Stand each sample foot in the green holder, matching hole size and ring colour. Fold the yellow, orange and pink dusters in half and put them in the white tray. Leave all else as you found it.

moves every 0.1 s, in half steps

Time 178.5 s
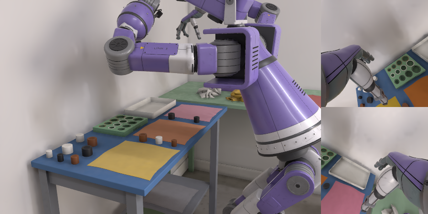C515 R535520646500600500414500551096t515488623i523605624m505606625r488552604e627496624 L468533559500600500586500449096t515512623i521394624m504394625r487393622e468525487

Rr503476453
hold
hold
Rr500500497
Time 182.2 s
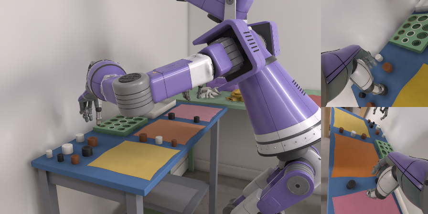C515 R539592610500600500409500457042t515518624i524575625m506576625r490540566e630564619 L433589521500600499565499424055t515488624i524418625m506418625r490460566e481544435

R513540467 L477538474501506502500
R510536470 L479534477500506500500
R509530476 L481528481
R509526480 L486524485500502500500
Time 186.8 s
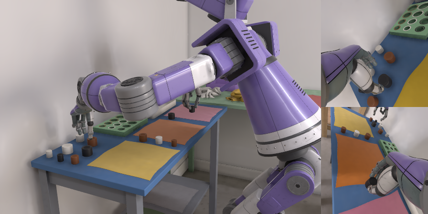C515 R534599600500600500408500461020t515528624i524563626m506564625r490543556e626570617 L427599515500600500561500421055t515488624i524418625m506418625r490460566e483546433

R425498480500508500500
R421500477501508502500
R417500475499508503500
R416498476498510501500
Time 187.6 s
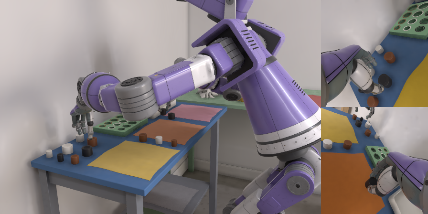C515 R498599590501600500403501474020t515528624i524563626m507564625r490544556e585583613 L427599515500600500561500421055t515488624i524418625m506418625r490460566e483546433

R416500476499508503500
R418500477499510503500
R418500477501510502500
R424498478501508502500
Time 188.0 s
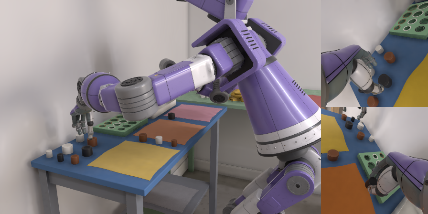C515 R480599584501600500402501480020t515528624i524563626m507564625r490544556e567583607 L427599515500600500561500421055t515488624i524418625m506418625r490460566e483546433

R427500479500508500500
R432500480498508501500
R436500483499506503500
R445506486501504502500
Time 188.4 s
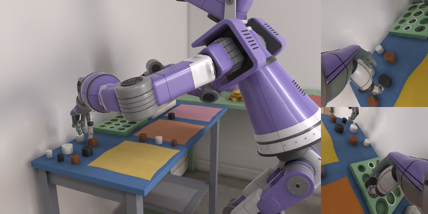C515 R465598580501600500401501485020t515528624i524563626m507564625r490544556e554580601 L427599515500600500561500421055t515488624i524418625m506418625r490460566e483546433

R455516487
R469524491e485492495
R486528497e501496506
R498524501e509502507
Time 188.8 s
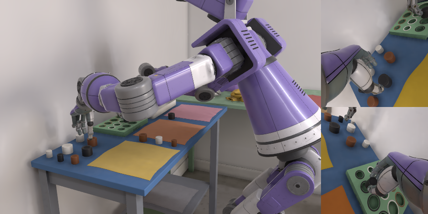C515 R458603578501600500401501486020t515528624i524563626m507564625r490544556e550578599 L427599515500600500561500421055t515488624i524418625m506418625r490460566e483546433

hold
R500504500
hold
hold
R500502500
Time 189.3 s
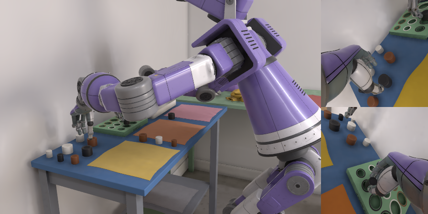C515 R458605578500600500401500486020t515528624i524563626m507564625r490544556e551579599 L427599515500600500561500421055t515488624i524418625m506418625r490460566e483546433

R500506500
R498510501
R498510501
R500510500
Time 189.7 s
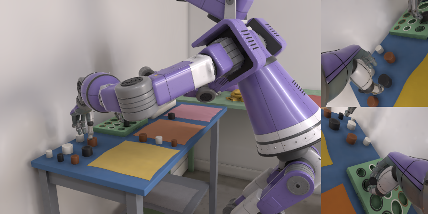C515 R458606578500600500401500486020t515528624i524563626m507564625r490544556e551579599 L427599515500600500561500421055t515488624i524418625m506418625r490460566e483546433

R500510500
R500510500
R500510500
R500512500
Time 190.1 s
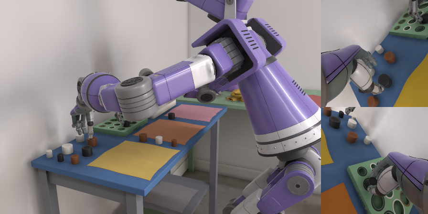C515 R458609578500600500401500486020t515528624i524563626m507564625r490544556e552580599 L427599514500600500561500421055t515488624i524418625m506418625r490460566e483546433

R500512500
R500510500
R500510500
R502510499
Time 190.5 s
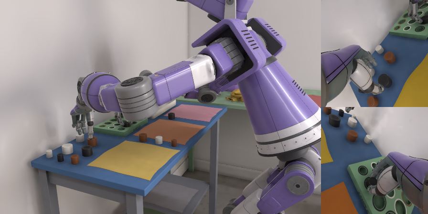C515 R458610578500600500401500486020t515528624i524562625m507563625r490544556e552580598 L427598515500600500561500421055t515488624i524418625m506418625r490460566e483546433

R500500500
hold
R500500500
hold
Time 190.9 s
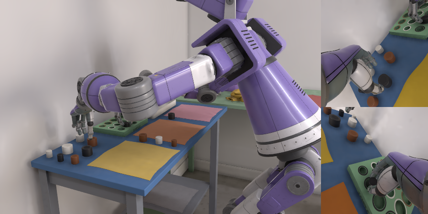C515 R458610578500600500401500486020t515528624i524563625m507563625r490544556e552580598 L427599515500600500561500421055t515488624i524418625m506418625r490460566e483546433

hold
hold
R502500499t501509498i500496499m499497499
Rt500501500i500499500m500499500
Rt500499500i500501500m500501500
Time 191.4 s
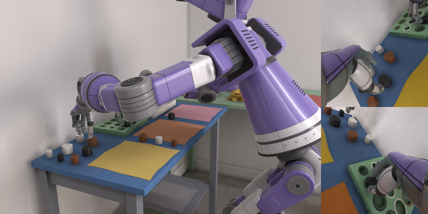C515 R458610578500600500401500486021t515527624i524563626m506564625r490544556e552580598 L427599515500600500561500421055t515488624i524418625m506418625r490460566e483546433

Rt500498500i499501500m501502500
Rt500498500i500502500m500502500
Rt500498500i500503500m500503500
Rt500496500i500507500m500505500r500498503
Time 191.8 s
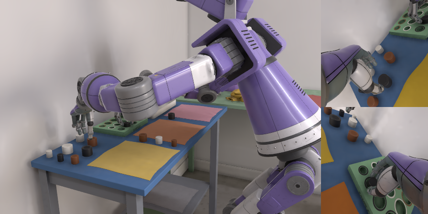C515 R458610578500600500401500486027t515524624i524566626m506567625r490543556e552580598 L427599515500600500561500421055t515488624i524418625m506418625r490460566e483546433

Rt500498500r500499505
Ri500504500m500503500r500499505
Rr500499506
Rr500499505
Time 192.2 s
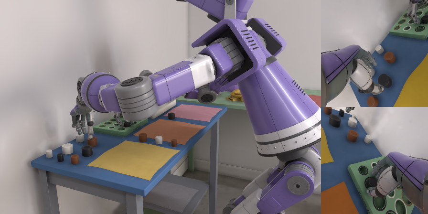C515 R458610578500600500401500486033t515522624i524571626m507571625r490541563e552580598 L427599515500600500561500421055t515488624i524418625m506418625r490460566e483546433

Rr500499504
Rr500499502
hold
hold
R500484500t500495500i500504500m500505501
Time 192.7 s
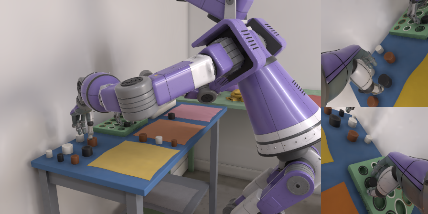C515 R458610578500600500401500486034t515522624i524571626m506571625r490540566e552580598 L427599515500600500561500421055t515488624i524418625m506418625r490460566e483546433

R501466502t500493500i500507500m500508501
R509456507m500507500
R518456515
R535468528
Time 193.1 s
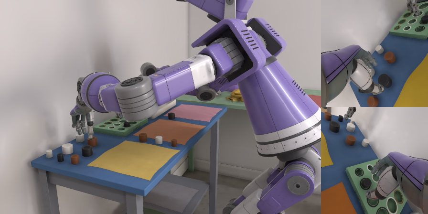C515 R461601580500600500401500486047t515516624i524578626m507578625r490540566e552578601 L427599514500600500561500421055t515488624i524418625m506418625r490460566e483546433

R554484540
R566498547
R571500553
R572500554
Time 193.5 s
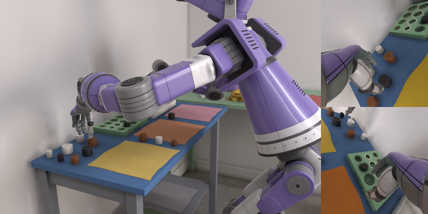C515 R475600590500600500401500486048t515516624i524578626m507578625r490540566e564580608 L427599515500600500561500421055t515488624i524418625m506418625r490460566e483546433

R577500559
R579500558500500500500
R576502557
R575502555
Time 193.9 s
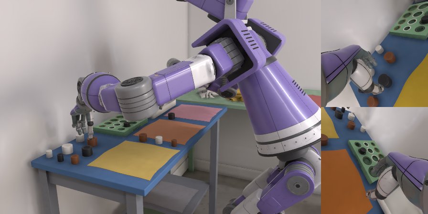C515 R492600603499600500401499486048t515516624i524578626m507578625r490540566e582579616 L427599515500600500561500421055t515488624i524418625m506418625r490460566e483546433

R571500553
R568500550
R563500546
R558504542
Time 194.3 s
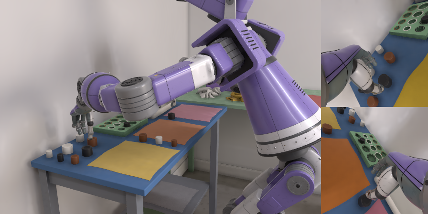C515 R506600613499600500401499486048t515516624i524578626m507578625r490540566e598575621 L427599515500600500561500421055t515488624i524418625m506418625r490460566e483546433

R548508537
R531520524
R513528511
R505520504
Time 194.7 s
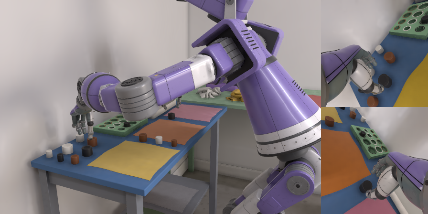C515 R512604618500600500401500486048t515516624i524578626m507578625r490540566e607573622 L427599514500600500561500421055t515488624i524418625m506418625r490460566e483546433

hold
hold
hold
R500516500
R500534500
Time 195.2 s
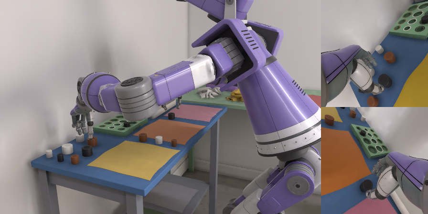C515 R512605618500600500401500486048t515516624i524578626m507578625r490540566e608573621 L427598514500600500561500421055t515488624i524418625m506418625r490460566e483546433

R500542500
R500536500
R500524500
R500508500
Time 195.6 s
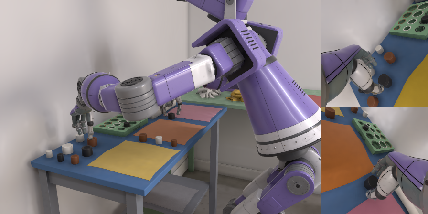C515 R512613618500600500401500486048t515516624i524578626m507578625r490540566e608576619 L427599515500600500561500421055t515488624i524418625m506418625r490460566e483546433

hold
hold
Rt500504500i500496500m500497500
Rt500506500i500494500m500495500
Rt500506500i500494500m500495500
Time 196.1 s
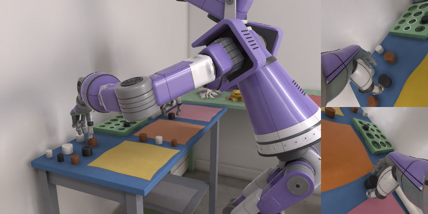C515 R512613618500600500401500486042t515519624i524575626m506576625r490540566e608576619 L427599515500600500561500421055t515488624i524418625m506418625r490460566e483546433

Rt500505500i500494500m500495500
Rt500504500i500494500m500495500
Rt500504500i500493500m500495500
Rt500504500i500493500m500495500
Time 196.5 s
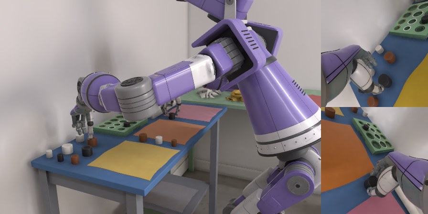C515 R512613618500600500401500486031t515523625i524569626m506570625r490540566e608576619 L427599515500600500561500421055t515488624i524418625m506418625r490460566e483546433

Rt500499500i500499499m500495500
Rm500495500
Rt501507498i499495498m500499499
Rt501514497i499492499m500498499r500500498
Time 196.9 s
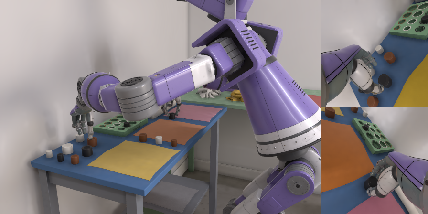C515 R512613618500600500401500486029t515522625i524566625m507566626r490540566e608576619 L427599515500600500561500421055t515488624i524418625m506418625r490460566e483546433

Rt501512498i499493500m500499499r500500497
Rt501511498i499493499m500497499
Rt501511498i499492498m500496498r500500497
Rt501512498r500500497
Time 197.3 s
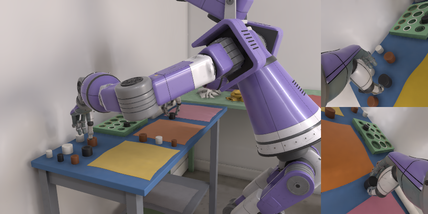C515 R512613618500600500401500486027t515524624i524566626m507567625r490540563e608576619 L427599514500600500561500421055t515488624i524418625m506418625r490460566e483546433

hold
Rt502513497r500500497
R500498500m499496499
R500486500t502514497r500501497
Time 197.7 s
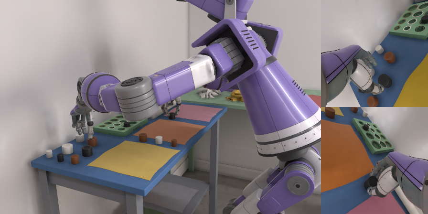C515 R512613618500600500401500486027t514524624i524565626m507567625r490540559e608576619 L427599515500600500561500421055t515488624i524418625m506418625r490460566e483546433

R500470500i498492498
R499456498i498491498
R495448496r500501499
R479450489i499490497m500495498
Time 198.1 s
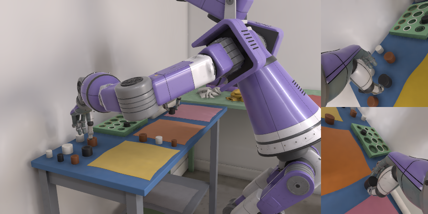C515 R511604618500600500401500486027t514525624i524566626m506567625r490541557e607573622 L427598515500600500561500421055t515488624i524418625m506418625r490460566e483546433

R462458479t502514497r500501499
R444478466r500501499
R431490460t503515496
R428498457
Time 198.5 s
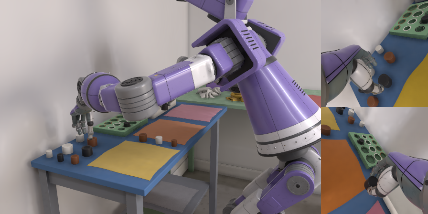C515 R500599611500600500401500486027t514524625i524565626m506567625r490543555e593575621 L427599515500600500561500421055t515488624i524418625m506418625r490460566e483546433

R424500455t503516496
R424500455
R423498453
R427498455
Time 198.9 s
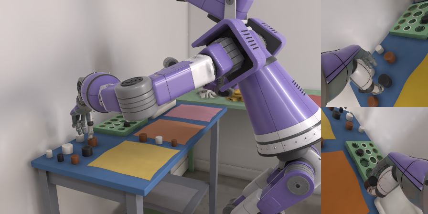C515 R484599601500600500401500486026t515525624i524566626m506567625r490543555e575578616 L427599515500600500561500421055t515488624i524418625m506418625r490460566e483546433

R429500456
R434500460
R438502463
R447508466
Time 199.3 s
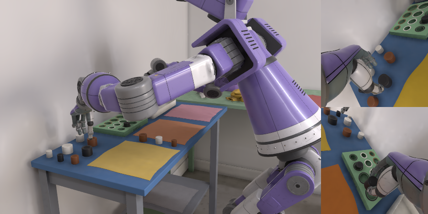C515 R471599593500600500401500486026t515525624i524566626m506567625r490543555e561577609 L427598515500600500561500421055t515488624i524418625m506418625r490460566e483546433

R458516474
R475528485
R491530496
R500522500
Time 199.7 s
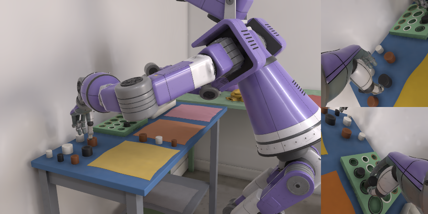C515 R464604589500600500401500486026t515525624i524566626m506567625r490543555e557578605 L427599515500600500561500421055t515488624i524418625m506418625r490460566e483546433

hold
Ri498489497
R500500500
hold
R500504500
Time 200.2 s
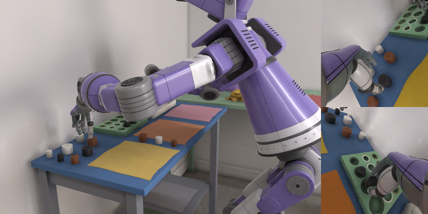C515 R464605589500600500401500486026t515525624i524565626m506567625r490543555e557579605 L427599515500600500561500421055t515488624i524418625m506418625r490460566e483546433

R500508500
R500510500
R501510502
R501510502
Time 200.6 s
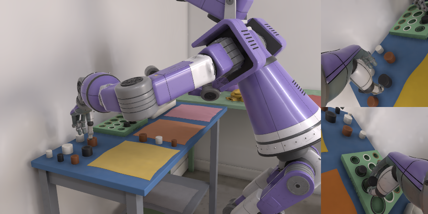C515 R464607589500600500401500486026t515525624i524566626m506567625r490543555e558579605 L427599515500600500561500421055t515488624i524418625m506418625r490460566e483546433

R500512500t502515497m500496499
R500510500
R500510500
R500508500
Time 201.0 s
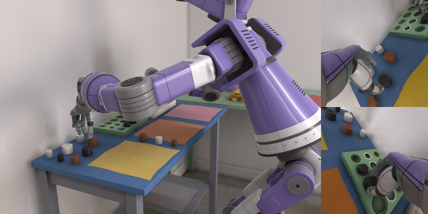C515 R464609589500600500401500486027t515525625i524565626m506567625r490543555e558580604 L427599514500600500561500421055t515488624i524418625m506418625r490460566e483546433

R500508500
R500506500
R500506500
R500500500
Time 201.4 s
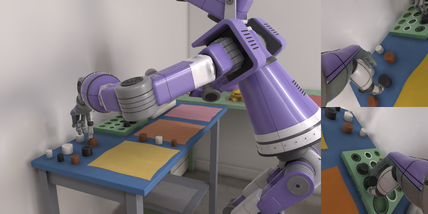C515 R464610589500600500401500486027t515524625i524565626m506567625r490543555e559580604 L427598514500600500561500421055t515488624i524418625m506418625r490460566e483546433

hold
hold
hold
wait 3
Rt501507499i499495499m500498500
